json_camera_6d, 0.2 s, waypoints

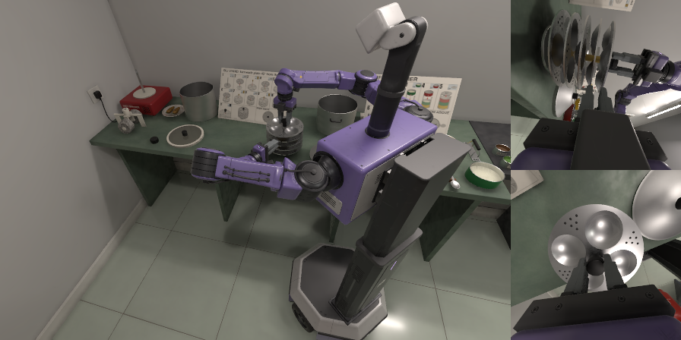R 142 -237 1228, 7 72 69, 85 32 -42, 30. L 89 -121 1177, 67 -54 51, -6 -73 -69, 13. Base. Camera 871, -6 -72 -69
{"right": {"position": [0.142, -0.237, 1.228], "rotation": [0.518, -0.616, 0.594, 0.853, 0.317, -0.415], "gripper": 0.030}, "left": {"position": [0.089, -0.121, 1.177], "rotation": [-0.743, -0.427, 0.515, -0.058, -0.726, -0.686], "gripper": 0.013}, "base": [0.000, 0.000, 0.000]}

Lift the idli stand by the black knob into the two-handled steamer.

{"right": {"position": [0.165, -0.284, 1.212], "rotation": [0.518, -0.616, 0.593, 0.853, 0.322, -0.411], "gripper": 0.000}, "left": {"position": [0.090, -0.120, 1.175], "rotation": [-0.743, -0.429, 0.514, -0.057, -0.724, -0.687], "gripper": 0.013}, "base": [0.000, 0.000, 0.000]}
